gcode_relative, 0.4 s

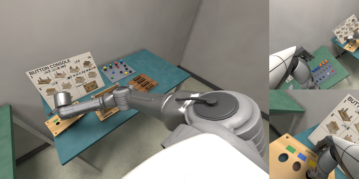R 740 63 833, 0 0 -100, 98 21 0, 52, tips 13 17 134, 25 85 135, 7 85 135, -11 86 131. L 367 531 1380, 0 0 -100, -100 0 0, 104, tips 9 10 133, 25 -112 135, 7 -113 135, -11 -113 131. Base. Head -38 47. Camera 117 -46 1512, 53 -42 -73, -62 -79 0

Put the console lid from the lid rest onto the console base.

T1 G91 G1 X-4.0 Y-0.6 Z30.8 A-0.1 B0.1 C3.8 S37.5
T1 M100 (thumb) -0.9 -0.6 0.1
